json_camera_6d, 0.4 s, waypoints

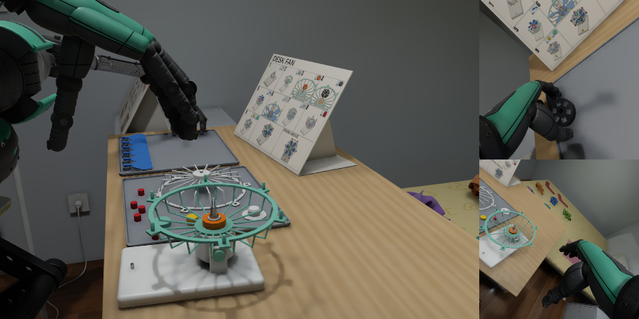R -113 -28 426, 1 94 34, 92 -14 37, 96, tips 15 -12 123, 21 106 124, 4 106 125, -13 107 122, -28 104 102. L -173 -94 1481, 1 94 34, -97 9 -23, 75, tips 15 -2 124, 24 -91 126, 6 -92 125, -10 -41 66, -22 -39 60. Base. Camera 442, -1 -94 -34
{"right": {"position": [-0.113, -0.028, 0.426], "rotation": [-0.401, -0.312, 0.862, 0.916, -0.143, 0.375], "gripper": 0.096, "thumb": [0.015, -0.012, 0.123], "index": [0.021, 0.106, 0.124], "middle": [0.004, 0.106, 0.125], "ring": [-0.013, 0.107, 0.122], "little": [-0.028, 0.104, 0.102]}, "left": {"position": [-0.173, -0.094, 1.481], "rotation": [0.253, 0.327, -0.910, -0.967, 0.095, -0.235], "gripper": 0.075, "thumb": [0.015, -0.002, 0.124], "index": [0.024, -0.091, 0.126], "middle": [0.006, -0.092, 0.125], "ring": [-0.010, -0.041, 0.066], "little": [-0.022, -0.039, 0.060]}, "base": [0.000, 0.000, 0.000]}

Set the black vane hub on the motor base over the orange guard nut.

{"right": {"position": [-0.113, -0.027, 0.426], "rotation": [-0.401, -0.312, 0.861, 0.916, -0.143, 0.375], "gripper": 0.096, "thumb": [0.015, -0.012, 0.123], "index": [0.021, 0.106, 0.124], "middle": [0.004, 0.106, 0.125], "ring": [-0.013, 0.107, 0.122], "little": [-0.028, 0.104, 0.102]}, "left": {"position": [-0.174, -0.094, 1.481], "rotation": [0.253, 0.328, -0.910, -0.967, 0.095, -0.234], "gripper": 0.065, "thumb": [0.015, -0.008, 0.124], "index": [0.024, -0.087, 0.126], "middle": [0.006, -0.086, 0.125], "ring": [-0.010, -0.041, 0.066], "little": [-0.021, -0.039, 0.060]}, "base": [0.000, 0.000, 0.000]}
